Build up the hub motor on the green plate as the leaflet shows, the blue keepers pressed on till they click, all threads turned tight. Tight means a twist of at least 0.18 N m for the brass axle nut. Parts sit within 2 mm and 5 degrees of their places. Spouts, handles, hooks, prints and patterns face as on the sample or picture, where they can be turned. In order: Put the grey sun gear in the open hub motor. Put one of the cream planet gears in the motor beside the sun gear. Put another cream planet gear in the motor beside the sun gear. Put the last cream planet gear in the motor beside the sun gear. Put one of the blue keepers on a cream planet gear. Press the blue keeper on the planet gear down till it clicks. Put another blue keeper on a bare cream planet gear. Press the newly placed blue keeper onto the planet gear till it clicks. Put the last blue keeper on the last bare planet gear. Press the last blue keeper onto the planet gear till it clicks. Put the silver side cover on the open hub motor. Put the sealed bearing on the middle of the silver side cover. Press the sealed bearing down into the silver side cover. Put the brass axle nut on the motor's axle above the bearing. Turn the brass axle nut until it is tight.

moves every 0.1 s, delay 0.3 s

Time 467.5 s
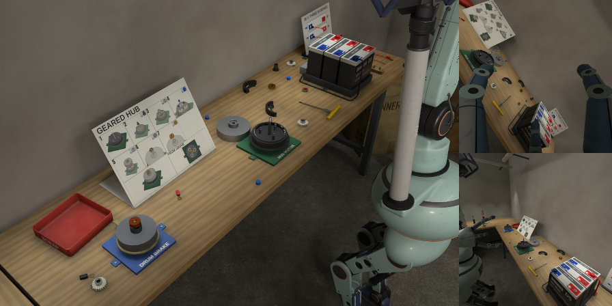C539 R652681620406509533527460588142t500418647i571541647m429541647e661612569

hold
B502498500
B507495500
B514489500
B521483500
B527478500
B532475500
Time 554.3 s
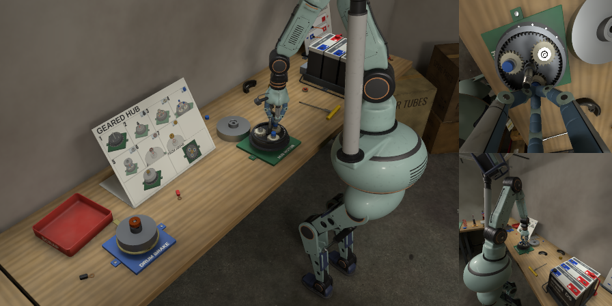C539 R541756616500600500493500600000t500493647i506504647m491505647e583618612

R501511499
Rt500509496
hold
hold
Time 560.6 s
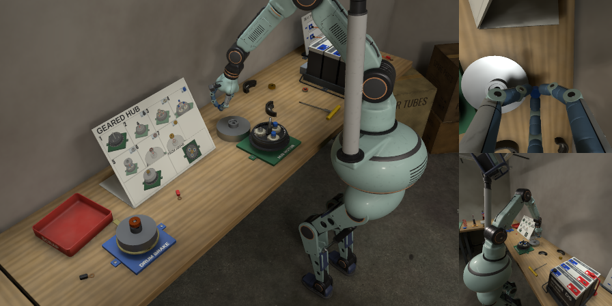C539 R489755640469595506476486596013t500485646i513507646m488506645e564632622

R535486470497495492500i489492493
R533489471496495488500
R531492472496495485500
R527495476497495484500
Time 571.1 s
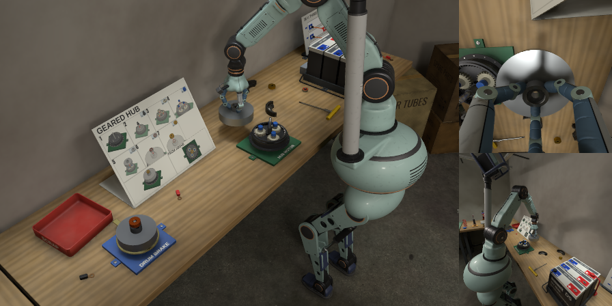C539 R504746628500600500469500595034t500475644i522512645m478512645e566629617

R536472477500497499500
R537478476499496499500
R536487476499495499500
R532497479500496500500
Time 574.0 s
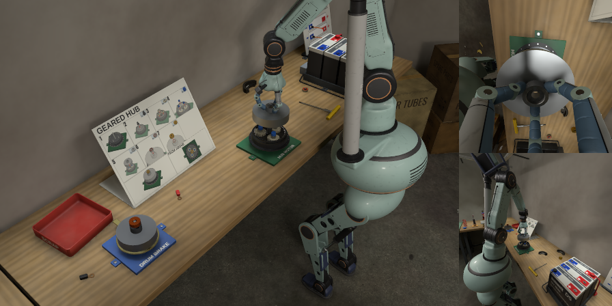C539 R535738609500600500458500591034t500475644i522512645m478512645e595612607

R500512500
R501513500
R501515500
R500513500
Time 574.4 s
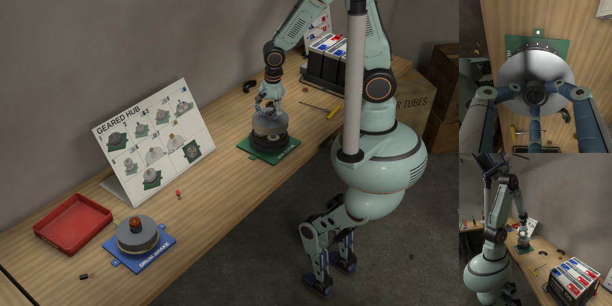C539 R535745609500600501458499591034t500475644i522512645m478512645e588615608

R500510500
R501507500
R501506500
hold
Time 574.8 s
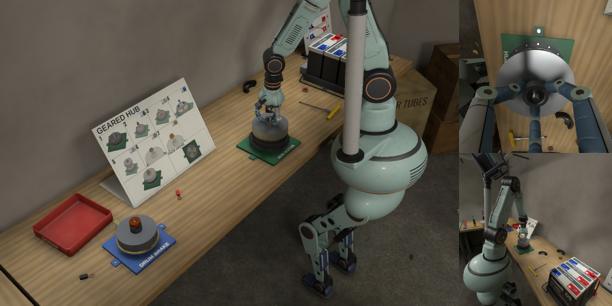C539 R535752609499600501458499591034t500475644i522512645m478512645e583617609

hold
hold
R500501500500499500500t500519491i475485485m525484485
R500501500500498500500t500507497i491494496m509494496
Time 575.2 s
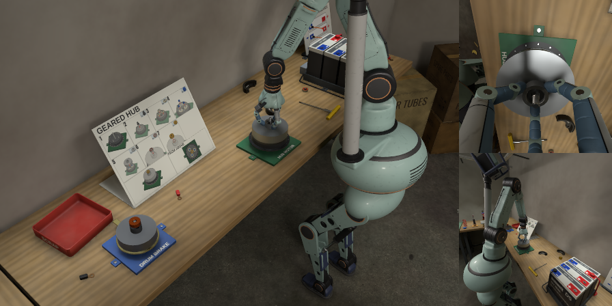C539 R535754609499600501458499591034t500475644i522512645m478512645e581618609

Rt500499500i501500500m500501500
Rt500497500i503501500m498502500
Rt500497500i503502500m497502500
Ri502501500
R500500500
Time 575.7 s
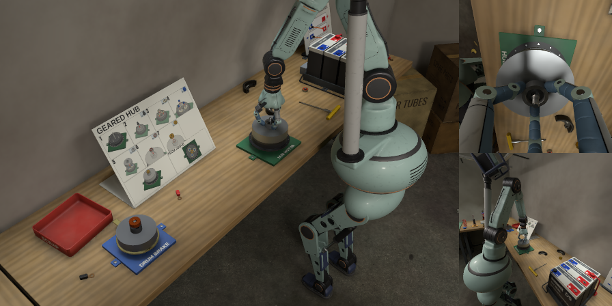C539 R535754609499600501457499590035t500474645i522512645m477511645e581618609

R500495500t500498500
R500488500i502501501m498501501
R500479500t500498501i503502501m497502501
R500474501t500500503i499500502m502500502
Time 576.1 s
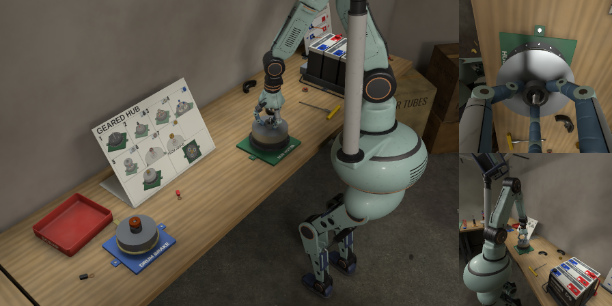C539 R535754609499600501457499590041t500471644i525514645m475513645e581618609

R502475505500502501500t500501502
R505479511499504503500t500503501i497499501
R509485521499507506500t500502499i497499499m503499499
R513489529500510508500t500506498i493496497m507496497
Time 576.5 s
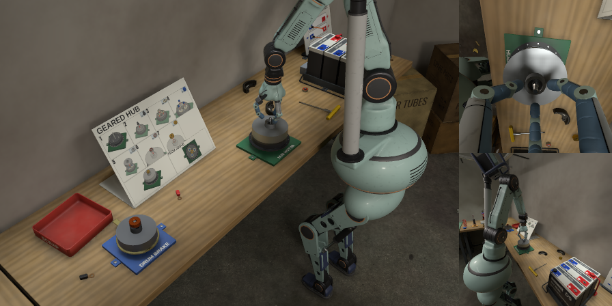C539 R535746609499600501456499590046t500469646i527515646m473515646e588615608

R516493536501513508500t500502500i497498499m503498499
R518497539502515508500t500504499i495497498m506497498
R519500539503515507500t500506498i492496497m508496497
R519502540504515506500t500499501i503502502m496502502
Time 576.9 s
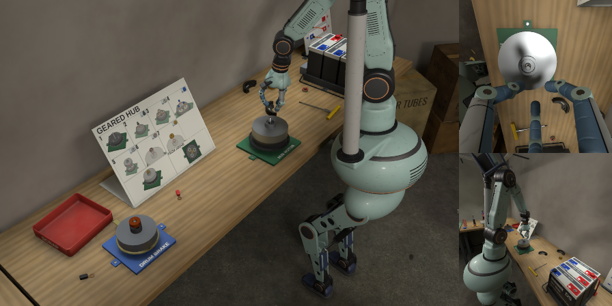C539 R539739620489599500469496595034t500474645i521512645m479512645e600611609

R519504540505515504500
R519505541505515503500t500495502m493504503
R519506540504515502500
R520508541503515501500
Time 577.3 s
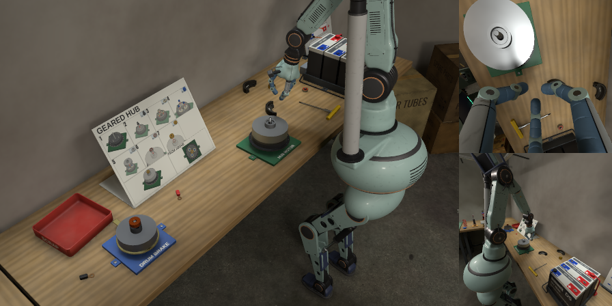C539 R547739637480598507492491599028t500476645i518511645m482511645e607610609

R521508542503515500500
R521509542502514499500
R520510541501514498500
R520511542500514497500
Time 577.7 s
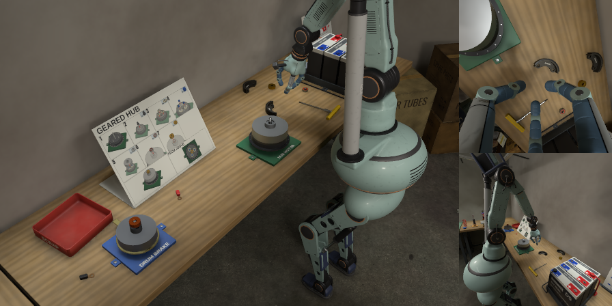C539 R555742656479596516514486598037t500473647i523514647m477513647e606610612

R521512543498513497500
R521513542497512496500
R522514542496511495500
R521515540495511495500
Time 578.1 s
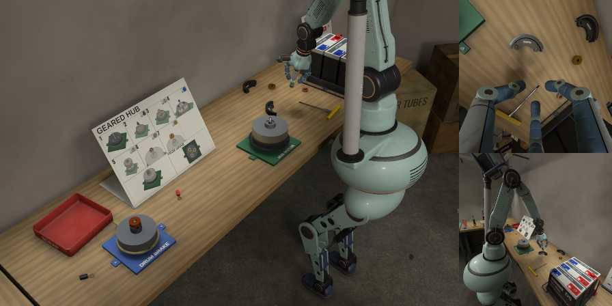C539 R562745672485597520532486594037t500473647i523514647m477513647e602613621

R520517540494510496500
R521519539494509496500
R520520536493508497500
R517520531493507498500
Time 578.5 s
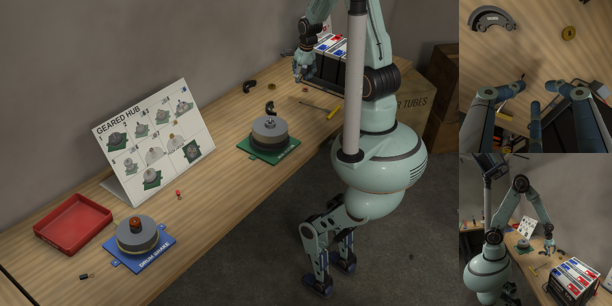C539 R572752692495599514549490587037t500473647i523514647m477513647e598620635

R513520524494505499500
R510519517496504500500
R505514509498502500500
R502509503
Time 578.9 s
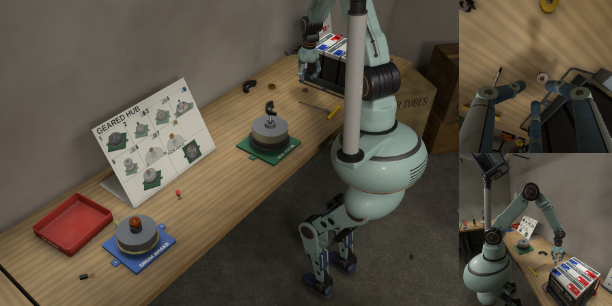C539 R580761707500600503558497581038t500473647i523514647m477513647e597630652

R500505501
hold
hold
hold
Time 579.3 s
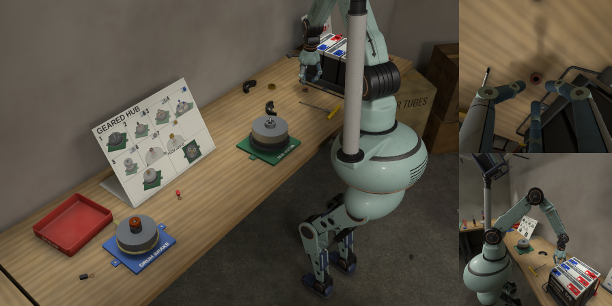C539 R582766711500600500560500580038t500473647i523514647m477513647e597636659

hold
R500505500
R500511500
R499517500
R498520500500501500500
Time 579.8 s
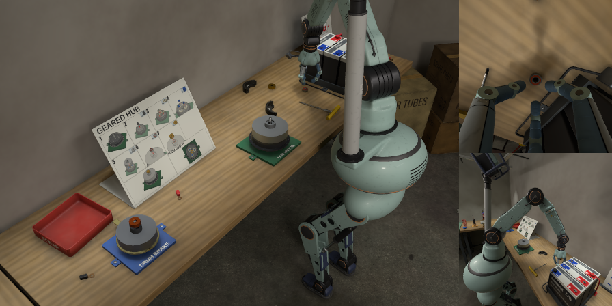C539 R582767711500600500560500580038t500473647i523514647m477513647e597636659

R499519500
R500514501t500505500i495497500m505497500
R500509500
R500506499t500505500i495497500m505497500
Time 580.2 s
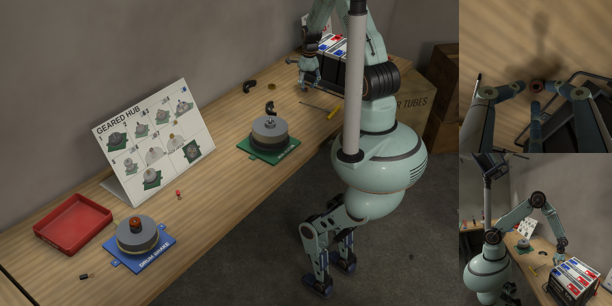C539 R581773711500600500561500580038t500473647i523514647m477513647e595641662

R500504499t500501500i498499499m502499499
Rt500505498i494496497m506497497
Rt500508497i489493495m511494495
Rt500511495i486492493m514492493
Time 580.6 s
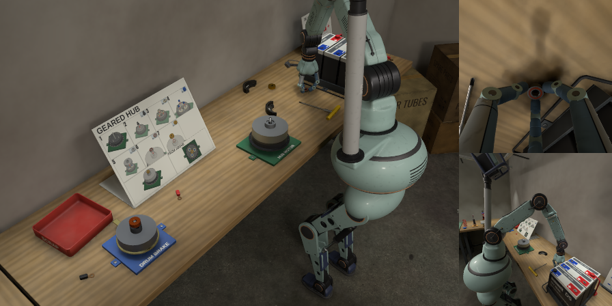C539 R581778711500600500561500579028t500478647i519511647m481511647e594644665

Rt500510496i487493494
Rm512493494
R501500501
R501495501
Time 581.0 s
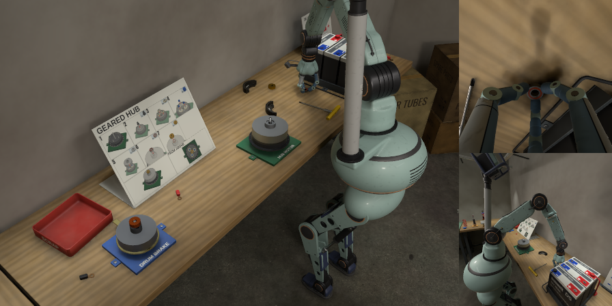C539 R581778711500600500561500579022t500480646i517509646m484509645e594644665

R500488499
R496480494502499500500
R492475488503497500500
R488474478505495500500
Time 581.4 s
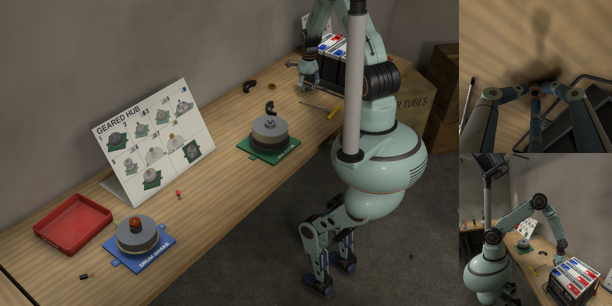C539 R581777711500600500561500579022t500480646i517509646m484509645e595643664

R484474470507494501500
R481474464508493502500
R481477463508491503500
R480479462506490504500
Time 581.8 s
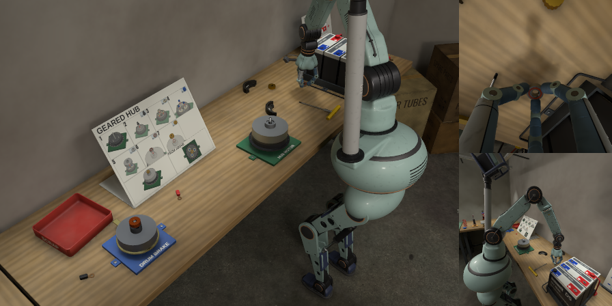C539 R578767705500600505557496582022t500480646i517509646m484509645e595634656

R480481462505490504500
R480482460504490504500
R480483460503489503500
R480483460502488503500
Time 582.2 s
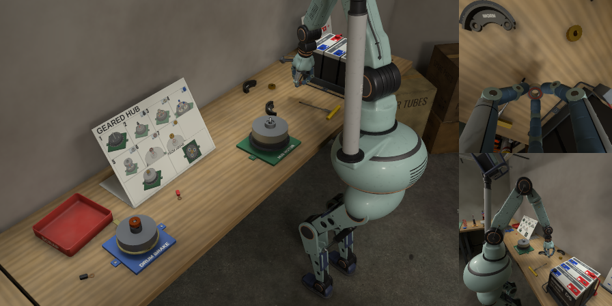C539 R570757689494598516547488588022t500480646i516509646m484509645e595622639

R480485460501488503500i487494494m511492494
R480486460500488502500
R480486460499487501500
R480487460498486500500
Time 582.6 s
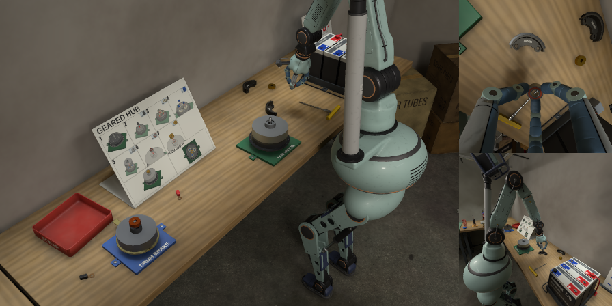C539 R561748669484597521530485594022t500480646i516509646m484509645e599615624

R480488460497486499500
R480490460496486498500
R480491460495485498500
R480491461495485497500
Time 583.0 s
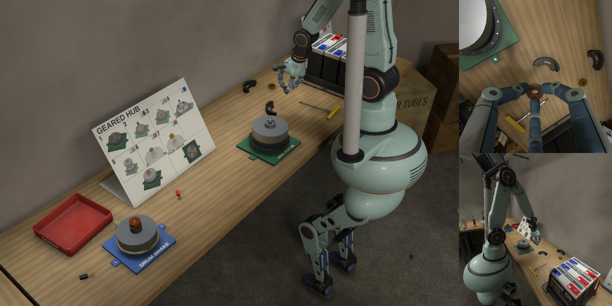C539 R553742651480597516511486598022t500480646i516509646m484509645e604611613

R481492460495485495500
R481494460495485494500
R481496461495485493500
R481499463497486491500
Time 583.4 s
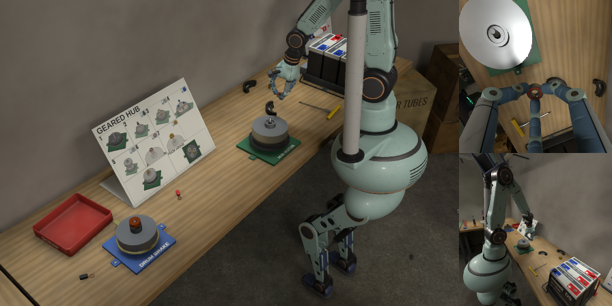C539 R546739636481598508491490599022t500480646i516509646m484509645e607610609

R483502466498488491500
R487507473499491493500
R491510480500493495500
R495510489500496497500
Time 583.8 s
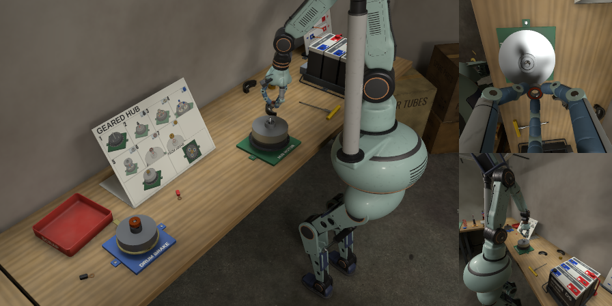C539 R539737616493600500467497594022t500480646i516509646m484509645e602611608

R497508495
hold
R500501500m512494495
hold
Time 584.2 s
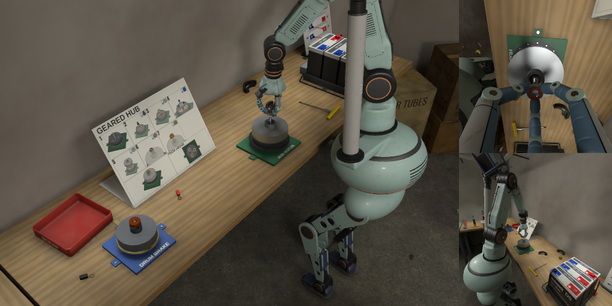C539 R536741609500600500459500591022t500480646i516509646m484509645e593613608

hold
R500500500500499500500
hold
hold
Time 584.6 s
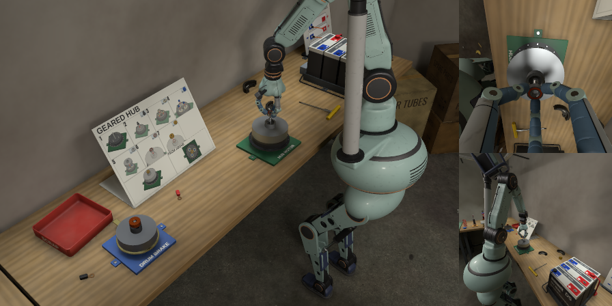C539 R535742609500600500459500591022t500480646i516509646m484509646e592613608

R500505501500500499500
R499510501
R499510501
R500508500
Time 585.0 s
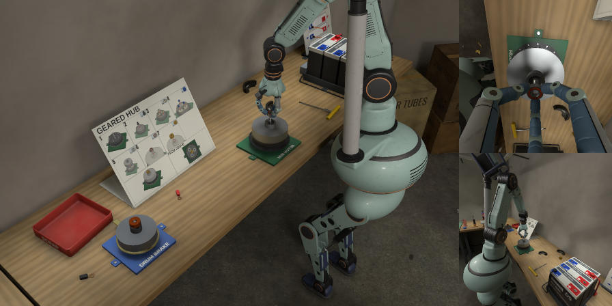C539 R535742609500600500458500591022t500480646i516509646m484509646e592613608

R501508500
R500508500
R500507500
R500506500
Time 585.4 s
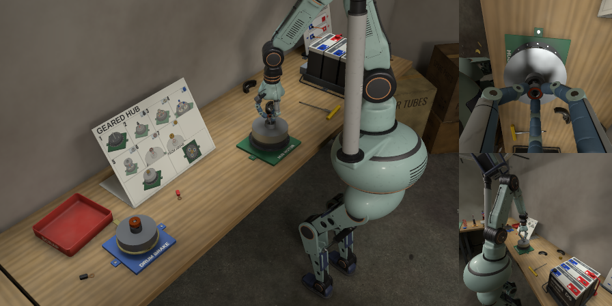C539 R535746609501600500458500591022t500480646i516509646m484509646e588615608

hold
hold
R500501500
hold
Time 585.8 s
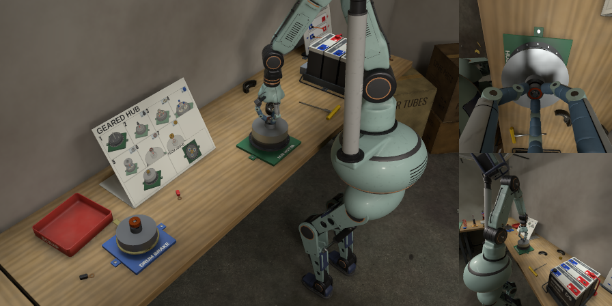C539 R535748609501600500458500591022t500480646i516509646m484509646e585616609

Rt500507497i491495496m509494495
Rt500502499i497498499m503498499
R500501500500499500500t500499500i501501500m499501500
Rt500497500i503502500m497502500
Rt500496500i503502500m497502500
hold
Ri502501500m497502500
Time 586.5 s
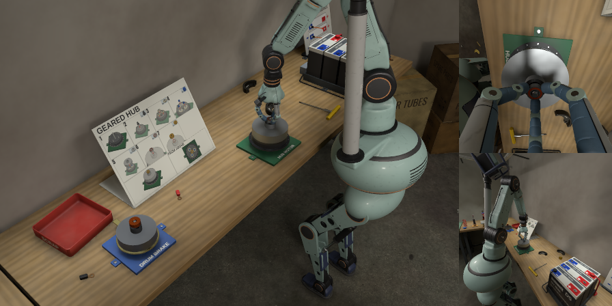C539 R535749609501600500457500591024t500479646i517510646m483510646e585616609

R500499500i502501500
R500497500t500499501i502501501
R500495500i502501501m498501501
R500493500
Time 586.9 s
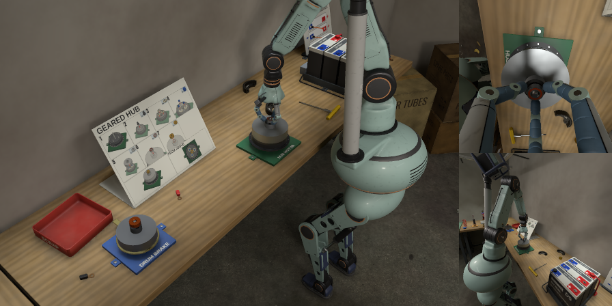C539 R535749609501600500457500590031t500475646i520512646m480512646e585616609

R501492500t500505500i496497500m504497500
R501493500t500510500m509495500
R501495499t500505500i495497500m505497500
Rt500505500i495497500m505497500
